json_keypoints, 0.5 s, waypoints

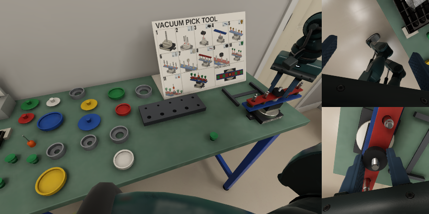R 377 -533 114, 0 0 -100, 86 51 0, 33. L 252 479 217, 1 1 -100, 70 -71 0, 110. Base. Head -18 45. Camera 107 -25 453, 67 -22 -71, -31 -95 0
{"right": {"points": [377.0, -533.0, 234.3, 354.4, -546.7, 114.3, 400.3, -519.6, 114.4]}, "left": {"points": [251.1, 478.2, 337.0, 297.7, 432.5, 217.1, 206.4, 525.1, 216.9]}, "base": [0.0, 0.0, 0.000], "head": [-0.315, 0.787]}

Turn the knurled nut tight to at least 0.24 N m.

{"right": {"points": [377.1, -532.8, 234.3, 366.9, -533.4, 114.3, 387.8, -533.0, 114.4]}, "left": {"points": [251.0, 478.1, 337.0, 297.6, 432.5, 217.1, 206.4, 525.1, 216.9]}, "base": [0.0, 0.0, -0.001], "head": [-0.313, 0.787]}
